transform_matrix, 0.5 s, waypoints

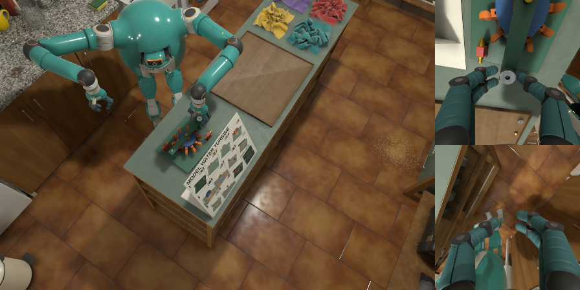R 387 -312 175, 1 0 -100, -18 -98 0, 28, tips 0 -23 145, 12 22 147, -12 22 147. L 548 134 126, 0 0 -100, -67 -74 0, 31, tips 0 25 145, 12 -24 146, -12 -23 146. Base. Camera 1327 -32 1520, -40 14 -91, 28 96 2
right matrix: 0.983 -0.183 0.011 0.387 -0.183 -0.983 0.003 -0.312 0.010 -0.005 -1.000 0.175; gripper: 0.028; thumb: 0.000 -0.023 0.145; index: 0.012 0.022 0.147; middle: -0.012 0.022 0.147
left matrix: 0.740 -0.673 -0.003 0.548 -0.673 -0.740 -0.001 0.134 -0.001 0.002 -1.000 0.126; gripper: 0.031; thumb: 0.000 0.025 0.145; index: 0.012 -0.024 0.146; middle: -0.012 -0.023 0.146
base: 0.000 0.000 0.000

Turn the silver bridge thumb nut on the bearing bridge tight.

right matrix: 0.984 -0.176 0.009 0.387 -0.176 -0.984 0.004 -0.311 0.009 -0.006 -1.000 0.176; gripper: 0.029; index: 0.012 0.023 0.147
left matrix: 0.959 0.283 -0.001 0.548 0.283 -0.959 -0.002 0.135 -0.002 0.002 -1.000 0.127; gripper: 0.030; thumb: 0.000 0.026 0.145
